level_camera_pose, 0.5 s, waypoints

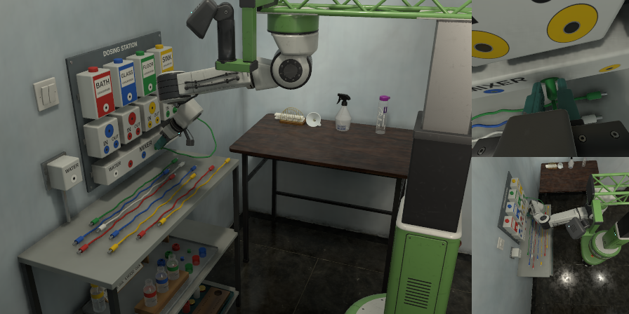R -320 725 1784, -62 73 30, 43 0 90, 22. Base. Camera 842, -1 40 91, 100 2 0
R420681696438573530543500590022 B500500500

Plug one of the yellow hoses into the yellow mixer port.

R429676693441574533550501587023
